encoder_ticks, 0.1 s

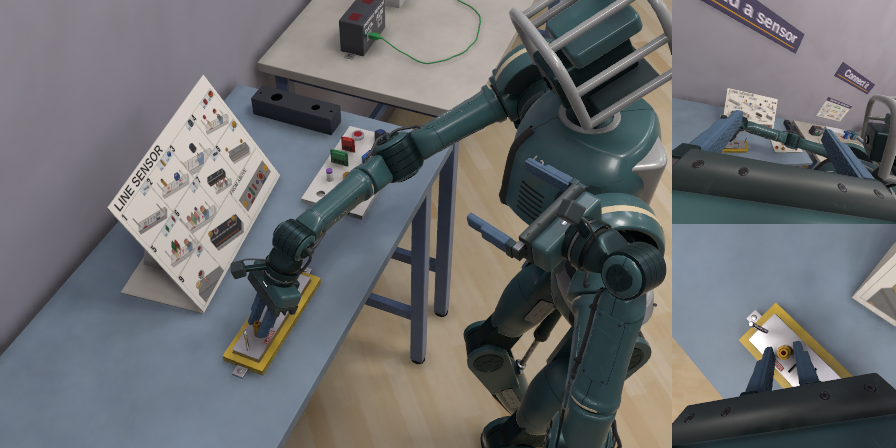R joints 67 -8 -62 47 -139 70 22, 634 81 52, 41 19 -89, 45 -89 1, 26. L joints 49 62 41 129 -57 86 31, 238 267 531, 59 -80 -7, -78 -59 20, 110. Torso joints 441. Base. Camera 493 1111 1388, -1 -69 -72, -100 8 -6
2806,1958,1348,2584,469,2845,2297,26,2606,2749,2516,3511,1403,3024,2398,110,441,0,0,2048

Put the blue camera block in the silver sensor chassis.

2826,1963,1354,2606,475,2876,2313,26,2606,2748,2516,3511,1403,3024,2398,110,441,0,0,2048
